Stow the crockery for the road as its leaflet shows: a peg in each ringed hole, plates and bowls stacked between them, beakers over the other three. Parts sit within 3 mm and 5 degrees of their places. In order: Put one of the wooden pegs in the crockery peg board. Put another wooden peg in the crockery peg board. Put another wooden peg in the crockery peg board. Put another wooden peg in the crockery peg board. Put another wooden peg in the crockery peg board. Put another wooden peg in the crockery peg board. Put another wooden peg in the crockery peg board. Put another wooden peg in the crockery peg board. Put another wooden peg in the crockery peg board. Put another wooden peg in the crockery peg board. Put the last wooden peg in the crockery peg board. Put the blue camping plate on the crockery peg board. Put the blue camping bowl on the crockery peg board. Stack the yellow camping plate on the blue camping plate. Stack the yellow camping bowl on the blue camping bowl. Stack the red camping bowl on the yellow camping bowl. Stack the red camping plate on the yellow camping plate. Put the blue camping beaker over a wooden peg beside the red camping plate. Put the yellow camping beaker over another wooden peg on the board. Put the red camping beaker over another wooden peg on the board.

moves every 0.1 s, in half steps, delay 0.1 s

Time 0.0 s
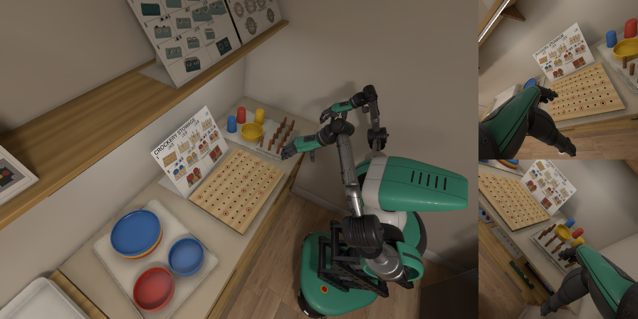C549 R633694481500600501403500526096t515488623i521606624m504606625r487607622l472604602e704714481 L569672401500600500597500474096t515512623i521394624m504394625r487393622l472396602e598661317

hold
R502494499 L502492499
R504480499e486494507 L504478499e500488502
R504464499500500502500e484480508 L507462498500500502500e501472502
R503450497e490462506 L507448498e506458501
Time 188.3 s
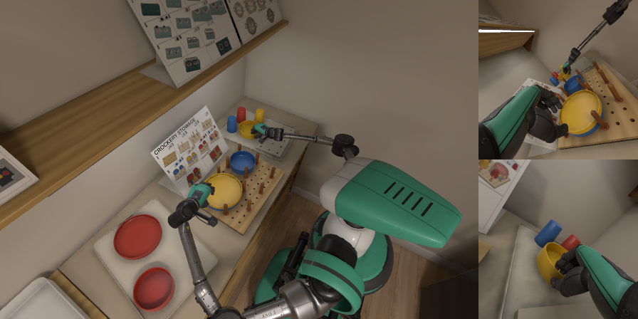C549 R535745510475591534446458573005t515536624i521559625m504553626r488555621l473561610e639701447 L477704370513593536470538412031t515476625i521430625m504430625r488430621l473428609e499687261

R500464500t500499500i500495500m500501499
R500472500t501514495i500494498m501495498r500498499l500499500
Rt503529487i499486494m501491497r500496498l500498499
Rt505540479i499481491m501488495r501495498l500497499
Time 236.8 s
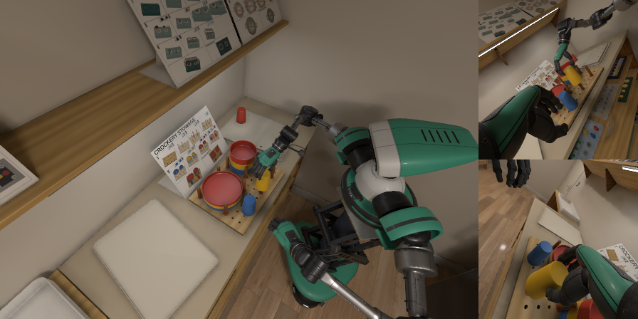C549 R537714408489599493420487441051t516513624i521579625m504578625r487572622l473574609e603694496 L548704335487593535533537413031t515476625i521430625m503430625r487429622l472428610e629692255

R502566500
R502540500m500492498
hold
hold
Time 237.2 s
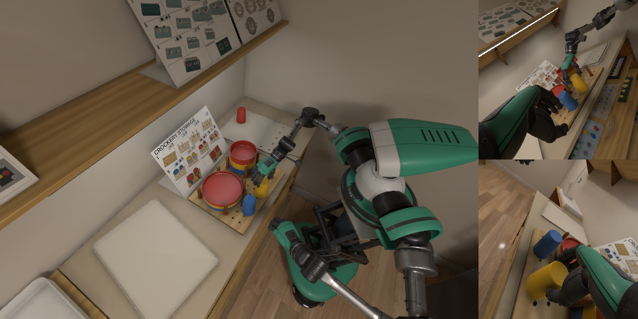C549 R538728408488599493420486442051t516513624i521579625m504578625r487572622l473574609e606698497 L548704335487593535533537413031t515476625i521430625m503430625r487429622l472428610e629692255

hold
R500504498502500500500
R500510498
R500508498502500500500
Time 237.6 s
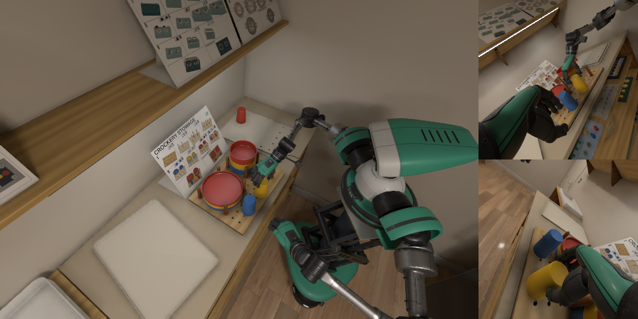C549 R537729408487599494420486441050t516513624i521579625m504577625r487572622l473574609e606698497 L548704335487593535533537413031t515476625i521430625m503430625r487429622l472428609e629692255

R500502500
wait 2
Rt501509499i500495500m500496499
R500498500t500499500i500499500m500499500
Ri500501500m500501500r500501500l500501500
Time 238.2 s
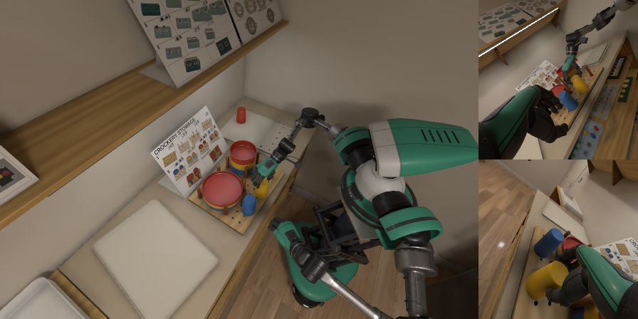C549 R537729408487599495420487441051t516513624i521580625m504578625r487572622l473574609e606698497 L548704335487593535533537413031t515476625i521430625m503430625r487429622l472428610e629692255

Rt500499500i500502500m500502500r500502500l500502500
Rt500499500i500503500m500503500r500503500l500503500
R500492500t500498500i500503500m500503500r500504500l500504500
R500458502t500493500i500508500m500509500r500512500l500512500
R499420504t499490500i500511500m500512500r500516500l500517498e488476497
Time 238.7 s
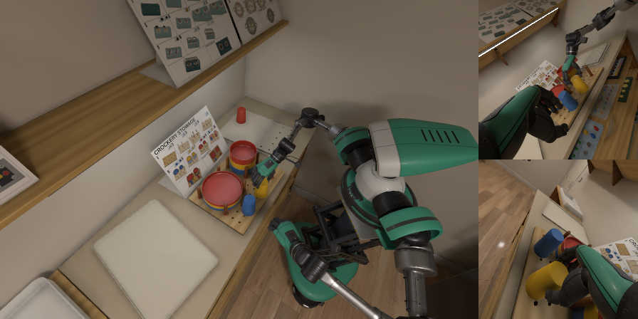C549 R537729408487599495420487441057t516510624i521583625m504581625r487575622l473577609e605698497 L548704335487593535533537413031t515476625i521430625m503430625r487429622l472428610e629692255

R498398516i500508500r500515500e492468500
R496400534r500509499e501468504
R491426564500508498500t500499500e524470518
R487456589500518498500
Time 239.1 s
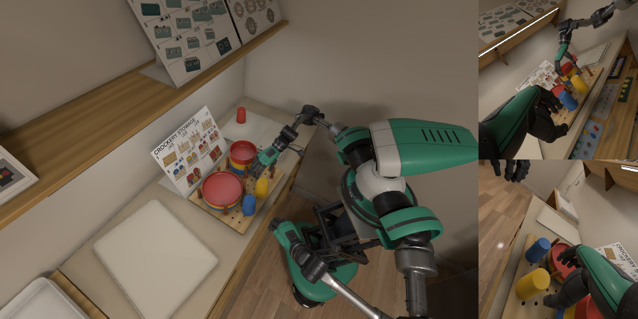C549 R537710412487599495420486442077t515501624i521593626m504592625r487592622l473594607e604692497 L548704334487593535533537413031t515476625i521430625m503430625r487429622l472428610e629691255

R485486605500524500500
R484506609500526500500
R484512609498526500500
R484514609498528500500
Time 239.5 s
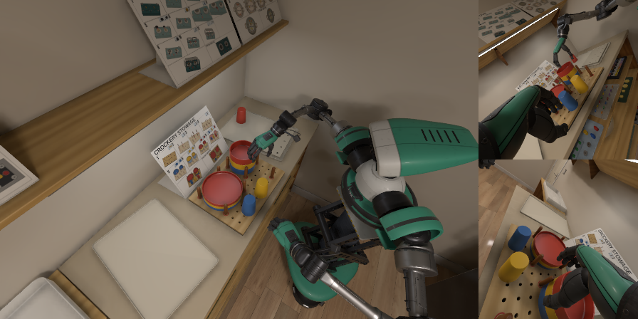C549 R534706432487599497412487454077t515501624i521593626m504593625r487593621l473594607e617687503 L548704335487593535533537413031t515476625i521430625m503430625r487429622l472428610e629692255

R484514609500528500500
R484514611500528500500
R484514611500526500500
R484514609500526502500
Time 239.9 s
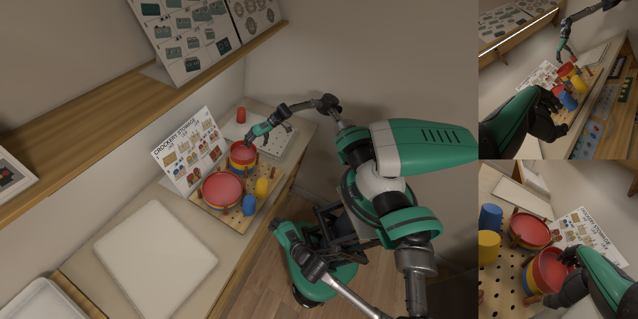C549 R530709455487599498405487473077t515501624i521593626m504593625r487593621l473594607e630681507 L548704335487593535533537413031t515476625i521430625m503430625r487429622l472428610e629691255

R484516609500528500500
R486514610500528500500
R486514610500528500500
R484514609502526500500
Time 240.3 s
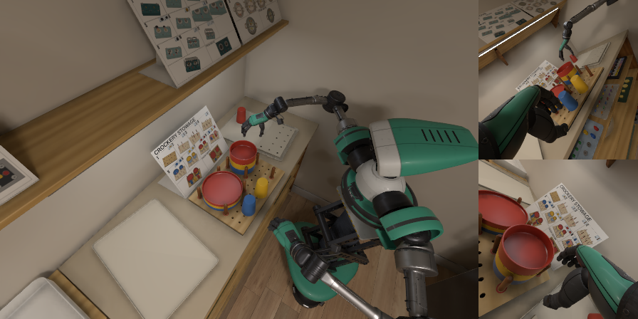C549 R527712479486599500401487492077t515501624i521593626m504593625r487593621l473594607e637677507 L548704335487593535533537413031t515476625i521430625m503430625r487429622l472428610e629691255

R484514611502526500500e502504500
R484514609500528500500e496510501
R484514609500528500500
R484514609500528500500
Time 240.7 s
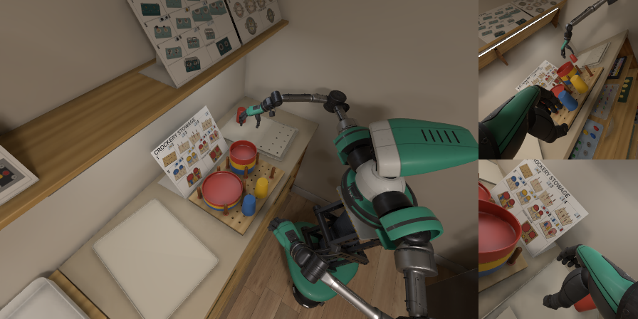C549 R523715502487599503402487512077t515501625i521593626m504593625r487593621l473594607e637678507 L548704335487593535533537413031t515476625i521430625m503430625r487429622l472428610e629692255

R484514609500526502500
R484514609501526502500
R482514609502528500500
R482514609502528500500
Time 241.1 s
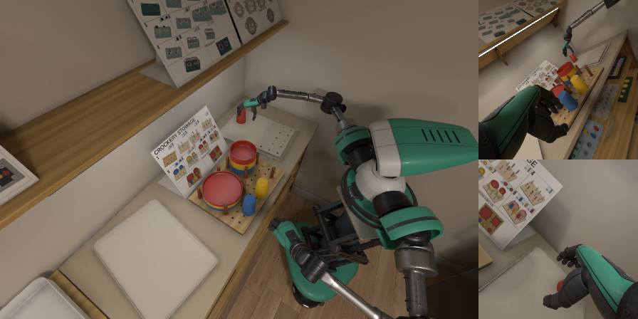C549 R520718526487599504406486531077t515501625i521593626m504593625r487593621l473594607e633680507 L548704335487593535533537413031t515476625i521430625m503430625r487429622l472428610e629691255

R482512609502528500500
R483512605500526500500
R486520585500522500500
R489526563502516500500
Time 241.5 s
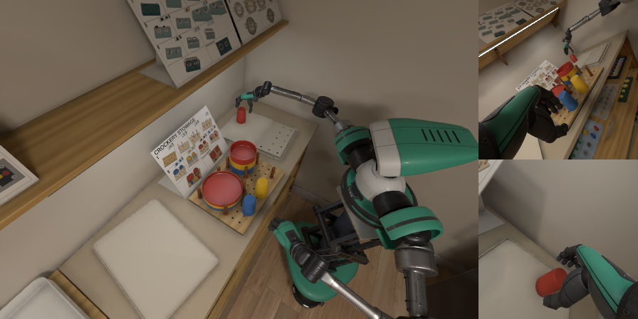C549 R516721549489599506414487549077t515501625i521593626m504593625r487593621l473594607e621686505 L548704335487593535533537413031t515476625i521430625m503430625r487429622l472428610e629691255

R492516535
R495504511502504500500
hold
hold
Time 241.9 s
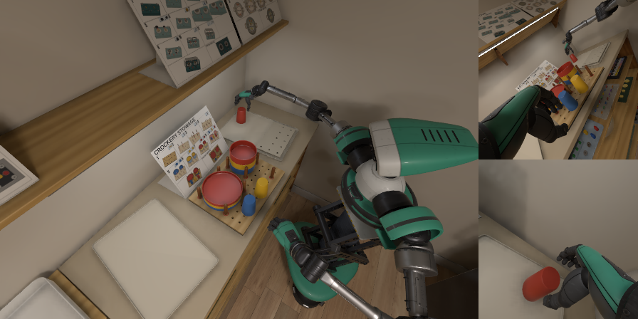C549 R515724558489599507418487555077t515501625i521593626m504593625r487593621l473594607e615689503 L548704335487593535533537413031t515476625i521430625m503430625r487429622l472428610e629691255

hold
hold
hold
R499500498
hold
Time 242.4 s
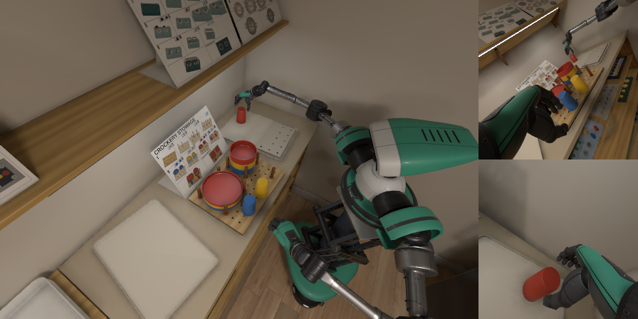C549 R515724558489599508418487555077t515501625i521593626m504593625r487593621l473594607e615689503 L548704335487593535533537413031t515476625i521430625m503430625r487429622l472428610e629691255

hold
hold
R502512500t500505500i500496500m500495500r500494500l500497501
R501526502
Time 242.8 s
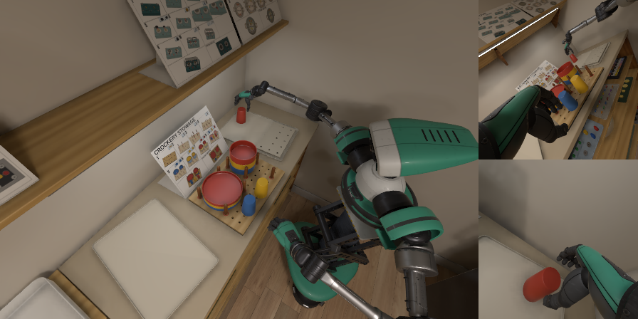C549 R515725557489599508418487555077t515501625i521593626m504592625r487593621l473594607e615689503 L548704335487593535533537413031t515476625i521430625m503430625r487429622l472428610e629691255

R501536502i500496500m500495500r500494500l500497501
R500538500500500502500t500504500i500495500m500495500r500495500l500493501
R500528500t500504500m500495500r500495500l500493501
R500516500t500504500i500495500m500495500r500495500l500494500
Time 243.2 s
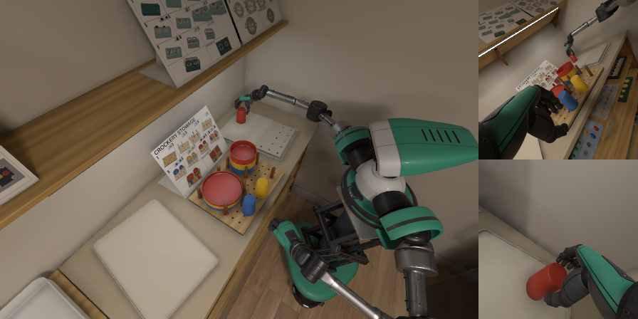C549 R515732558489599507418486555065t515506625i521587626m504586625r487585621l473587609e615691503 L548704335487593535533537413031t515476625i521430625m503430625r487429622l472428610e629691255

Rt500504500i500495500m500495500r500495500l499496500
Rt500504500i500495500m500495500r500495500l499496500
Rt500504500i500495500m500495500r500495500l500495500
Rt500504500i500495500m500495500r500495500l500495500
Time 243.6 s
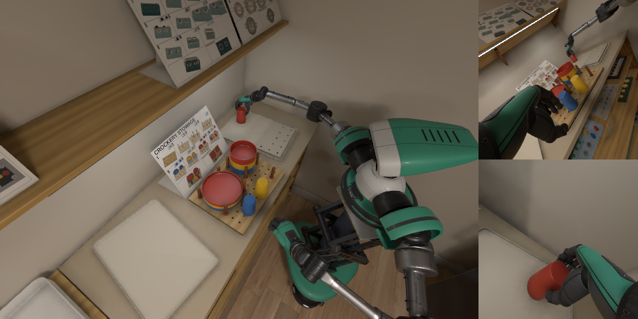C549 R515733558488599507418486555055t515511625i521581626m504580625r487579621l472581609e615691503 L548704335487593535533537413031t515476625i521430625m503430625r487429622l472428610e629691255

Rt500501500i500499500m501500500
Rt500508499i500497499m500499499
Rt500515498i500494499m500498499
Rt501518498i499492499m500495499
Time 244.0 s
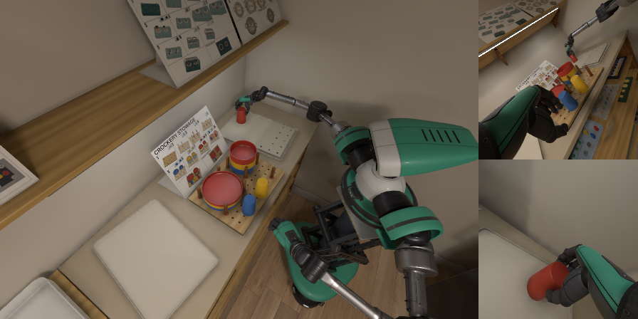C549 R515733558488599507418486555052t515512624i521580625m504579625r487575621l472577609e615691503 L548704335487593535533537413031t515476625i521430625m503430625r487429622l472428610e629691255

Ri499491499
Rt501517498i499489499m500492499r500497500l500498500
Ri500488499
R500496500l500498500
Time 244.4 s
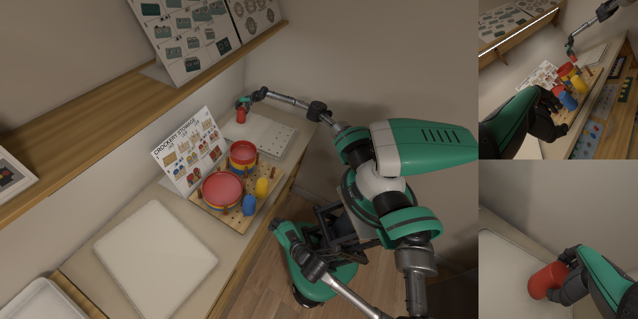C549 R515733558488599507418486555050t515514624i521580625m504579625r487574621l472576609e615691503 L548704335487593535533537413031t515476625i521430625m503430625r487429622l472428610e629691255

R500488500
R503478497500498500500
R514470475502490500500
R528464451502480500500
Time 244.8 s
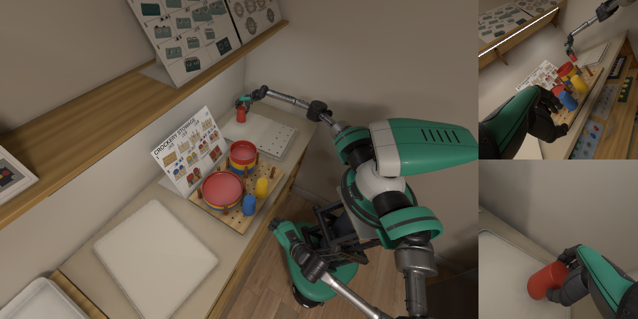C549 R515730557488599507417486554050t515513624i521579625m504578625r487572621l472575609e616690503 L548704335487593535533537413031t515476625i521430625m503430625r487429622l472428610e629691255

R544466430500472500500
R549470415498468500500
R553476408498464500500e584450508
R551476407498464500500e576458502
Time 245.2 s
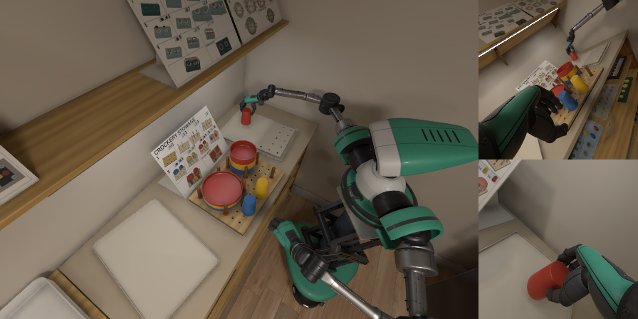C549 R523724541487599506408485536050t515513624i521579625m504578625r487572621l472575609e631681507 L548704335487593535533537413031t515476625i521430625m503430625r487429622l472428610e629691255

R551474407496464499500
R551474407498464500500
R551474407498464500500
R547472406498462500500
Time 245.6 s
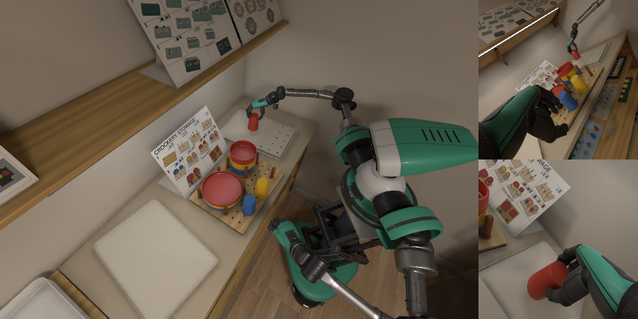C549 R534719522486599503402486511050t515513624i521579625m504578625r487572621l472575609e646673507 L548704335487593535533537413031t515476625i521430625m503430625r487429622l472428610e629691255

R543472406498462500500
R539474405498462500500
R536474402498462500500
R531472398498462500500
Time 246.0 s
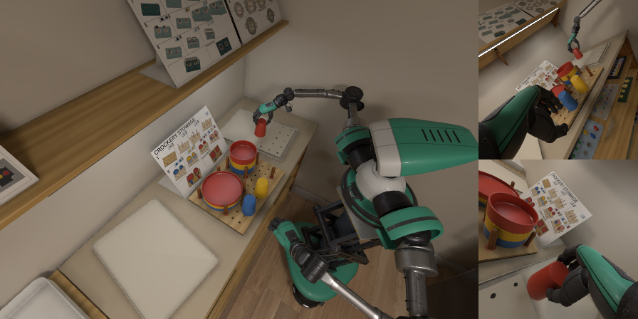C549 R543714502486599499402486485050t515513624i521579625m504578625r487572621l472575609e656670505 L548704335487593535533537413031t515476625i521430625m503430625r487429622l472428610e629691255

R527472397498462500500
R520472398498464500500
R517472397498464500500
R513474396498462500500
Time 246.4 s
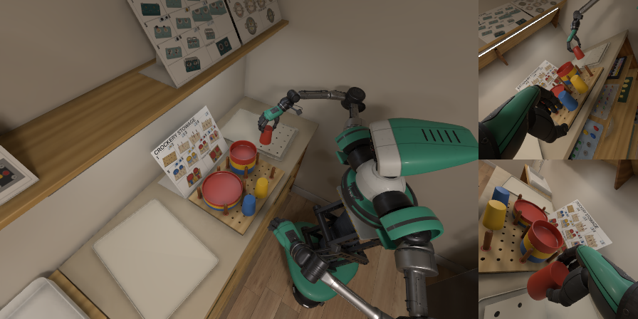C549 R549709481487599495409486460050t515513624i521579625m504578625r487572621l472575609e659670504 L548704335487593535533537413031t515476625i521430625m503430625r487429622l472428610e629691255

R511474396498462500500
R511474396498462500500
R511474396500462500500
R511472396500464500500
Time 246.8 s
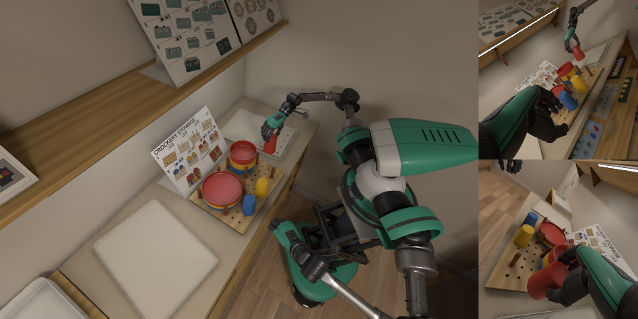C549 R551704459489599491424486437050t515513624i521579625m504578625r487572621l472575609e652673506 L548704335487593535533537413031t515476625i521430625m503430625r487429622l472428610e629691255

R511472396498464500500
R512480400498466500500
R510506424500476500500
R508528450500486500500
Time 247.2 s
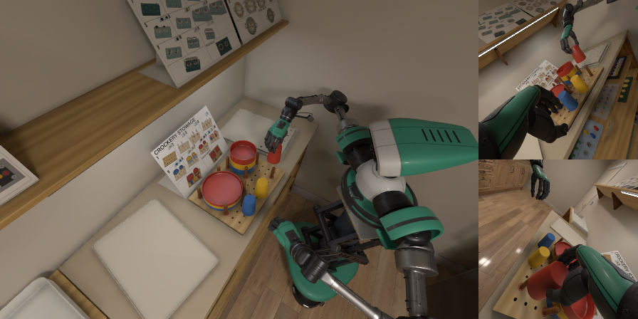C549 R554699437492599489442486420050t515513624i521579625m504578625r487572621l472575609e638678507 L548704335487593535533537413031t515476625i521430625m503430625r487429622l472428610e629691255

R506526477
hold
R502500500
hold
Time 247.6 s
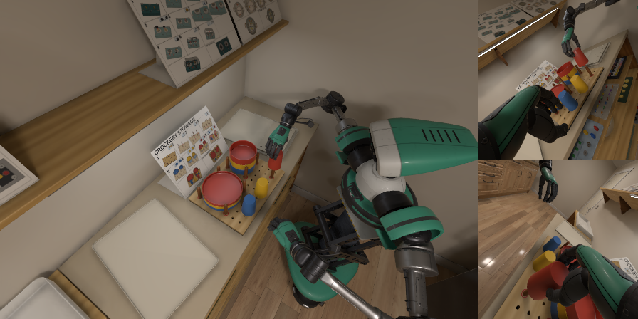C549 R555704433492599489445487418050t515513624i521579625m504578625r487572621l472575609e635679507 L548704335487593535533537413031t515476625i521430625m503430625r487429622l472428610e629691255

hold
hold
R500530500
R498564500500500498500
R500584498
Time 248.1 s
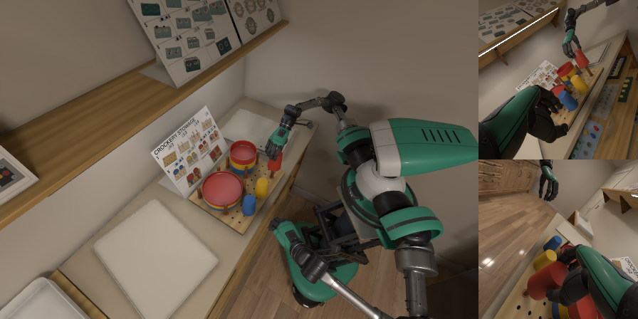C549 R554708433492599489445487418050t515513624i521579625m504578625r487572621l472575609e636679507 L548704335487593535533537413031t515476625i521430625m503430625r487429622l472428610e629691255

R500586500
R500580500
R500566500
R502538499
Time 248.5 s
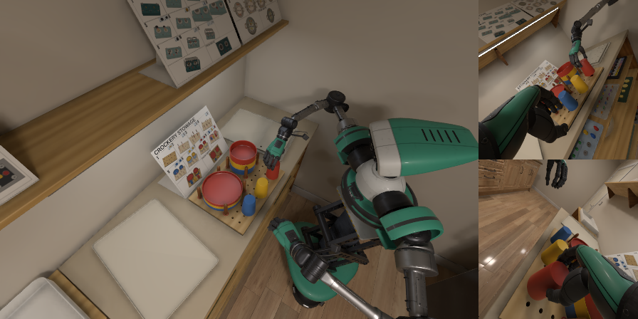C549 R554725433493599489445487418050t515513624i521579625m504578625r487572621l472575609e637678507 L548704335487593535533537413031t515476625i521430625m503430625r487429622l472428610e629691255

R502512500
hold
R500498500
R500500500502500500500
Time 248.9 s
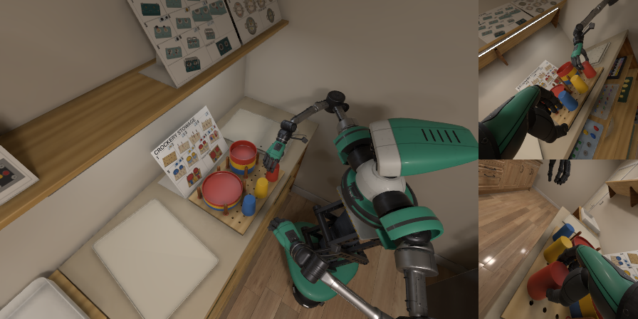C549 R555728433493599489445487418050t515513624i521579625m504578625r487572621l472575609e637678507 L548704335487593535533537413031t515476625i521430625m503430625r487429622l472428610e629691255

hold
R502502500502500500500
R502506500
R502508500
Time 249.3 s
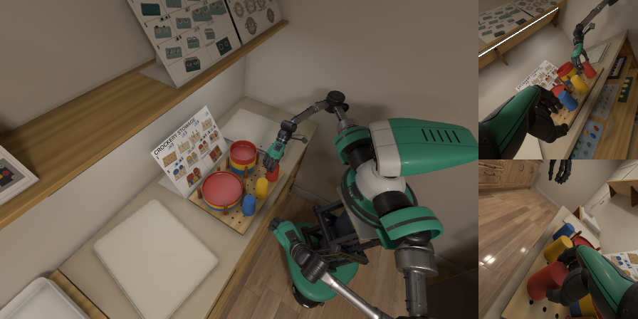C549 R555729433493599490445488417050t515513624i521579625m504578625r487572621l472575609e637678507 L548704335487593535533537413031t515476625i521430625m503430625r487429622l472428610e629691255

R500506500
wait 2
Rt501514498i499492499m501495499
R500498500t500505500i500497500m500498500
Rt500499500i500501500m500501500r500501500l500501500
Rt500499500i500501500m500501500r500502500l500502500
Rt500498500i500502500m500502500r500503500l500503500
R502492500t500498500i500502500m500502500r500503500l500503500
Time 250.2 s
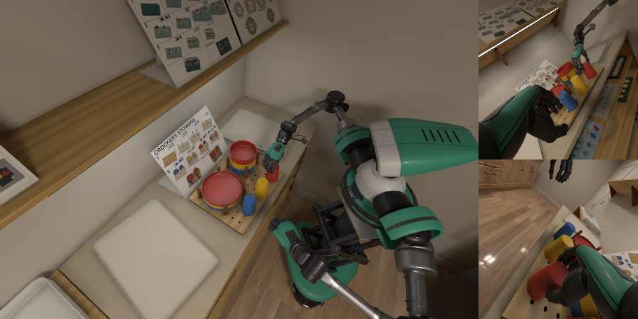C549 R555730433493599490445488417054t515511625i521581626m504579626r487573621l472575609e637678507 L548704335487593535533537413031t515476625i521430625m503430625r487429622l472428610e629691255

R500458500t500495500i500506500m500506500r500507500l500507500
R500418498t500491500i500510500m500511500r500516500l501512500
R504396491t500488500i500513500m500514500r500517500l500515498
R510390484498500500500t500491500i500509500r500515500
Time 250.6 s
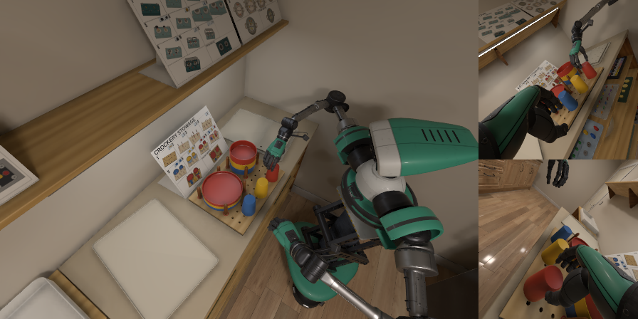C549 R555721433493599490445488417065t515507625i521587626m504585626r487581622l472584610e637678507 L548704335487593535533537413031t515476625i521430625m503430625r487429622l472428610e629691255

R511388478l500507497
R509390480498500500500t500499500
R509402481
R508420485498500500500
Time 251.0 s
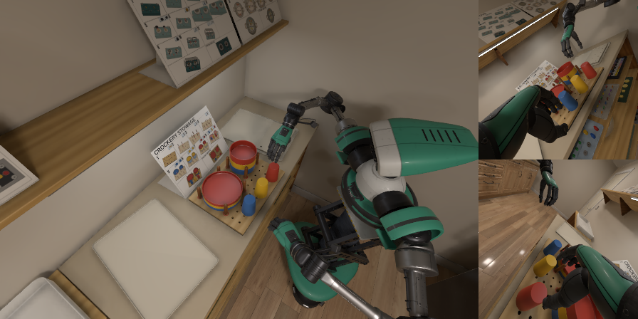C549 R557698429492599489445487418083t515498625i521595626m504595626r487596622l473593608e632680507 L548704335487593535533537413031t515476625i521430625m503430625r487429622l472428610e629691255

R504454491l499503499
R501484496
hold
hold
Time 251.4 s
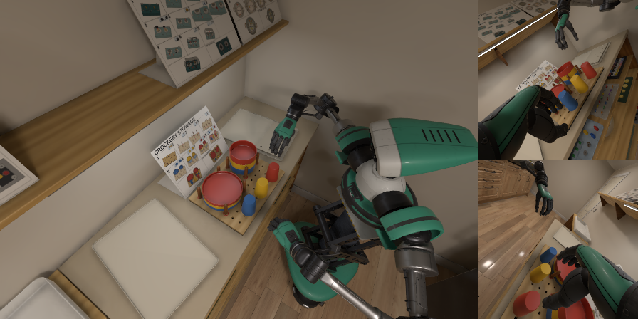C549 R558687427492599488444486418083t515498625i521596626m504595626r487596622l473596607e625681506 L548704335487593535533537413031t515476625i521430625m503430625r487429622l472428610e629691255

hold
hold
hold
hold
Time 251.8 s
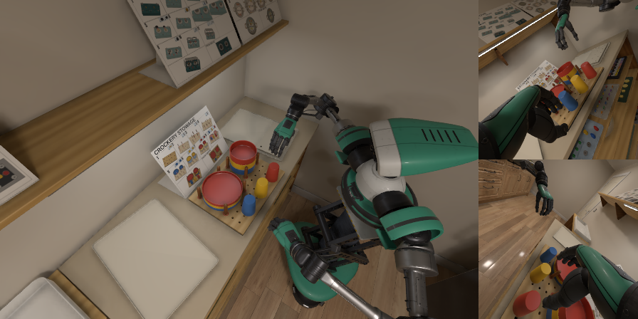C549 R557687427492599488444486418083t515498625i521596626m504595626r487596622l472597606e625681506 L548704335487593535533537413031t515476625i521430625m503430625r487429622l472428610e629691255

hold
hold
hold
hold
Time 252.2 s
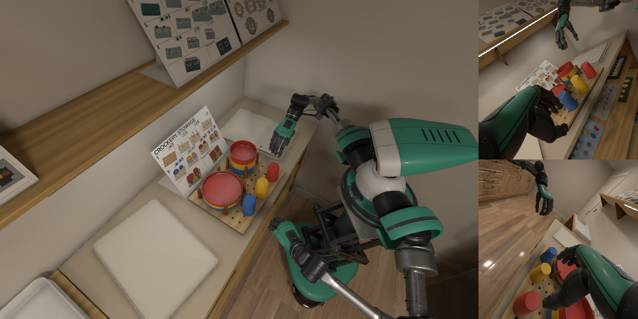C549 R557687427492599488444486418083t515498625i521596626m504595626r487596622l472597606e625681506 L548704335487593535533537413031t515476625i521430625m503430625r487429622l472428610e629691255

done
